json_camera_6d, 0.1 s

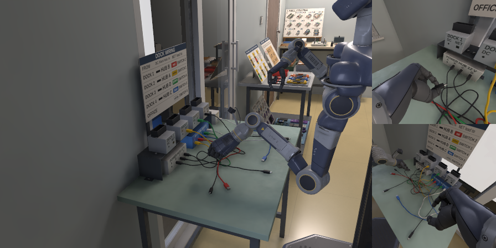R 460 -186 1544, 5 100 1, -100 5 3, 15, tips 15 26 124, 16 68 125, 7 44 74, -10 41 66, -21 39 60. L 116 131 1317, -29 59 75, 81 -27 52, 1, tips 20 -35 124, 21 -56 126, 7 -46 62, -10 -43 56, -22 -42 51. Base. Camera 714, -6 -92 -38
{"right": {"position": [0.460, -0.186, 1.544], "rotation": [-0.029, 0.007, -1.000, -0.999, 0.045, 0.029], "gripper": 0.015, "thumb": [0.015, 0.026, 0.124], "index": [0.016, 0.068, 0.125], "middle": [0.007, 0.044, 0.074], "ring": [-0.010, 0.041, 0.066], "little": [-0.021, 0.039, 0.060]}, "left": {"position": [0.116, 0.131, 1.317], "rotation": [-0.508, -0.763, 0.400, 0.811, -0.267, 0.520], "gripper": 0.001, "thumb": [0.020, -0.035, 0.124], "index": [0.021, -0.056, 0.126], "middle": [0.007, -0.046, 0.062], "ring": [-0.010, -0.043, 0.056], "little": [-0.022, -0.042, 0.051]}, "base": [0.000, 0.000, 0.000]}

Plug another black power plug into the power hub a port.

{"right": {"position": [0.460, -0.186, 1.544], "rotation": [-0.029, 0.007, -1.000, -0.999, 0.046, 0.029], "gripper": 0.015, "thumb": [0.015, 0.026, 0.124], "index": [0.015, 0.068, 0.125], "middle": [0.006, 0.044, 0.073], "ring": [-0.010, 0.041, 0.065], "little": [-0.021, 0.039, 0.060]}, "left": {"position": [0.067, 0.149, 1.315], "rotation": [-0.649, -0.706, 0.284, 0.652, -0.324, 0.686], "gripper": 0.000, "thumb": [0.018, -0.048, 0.120], "index": [0.019, -0.040, 0.120], "middle": [0.007, -0.045, 0.062], "ring": [-0.010, -0.043, 0.056], "little": [-0.022, -0.041, 0.051]}, "base": [0.000, 0.000, 0.000]}
